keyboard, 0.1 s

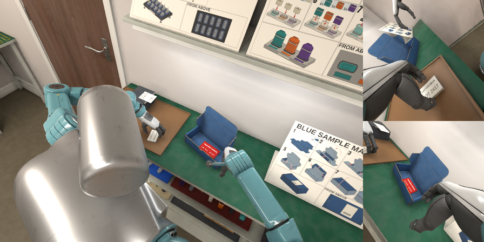R 196 784 452, -8 100 0, 30 3 95, 62, tips 15 8 125, 21 85 125, 4 85 125. L -113 876 685, 3 100 8, -96 0 29, 57, tips 15 -11 124, 21 -83 126, 4 -83 125. Base. Camera 1741, 3 75 66, 100 -3 0

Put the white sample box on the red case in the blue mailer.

L> f4 w1 x1
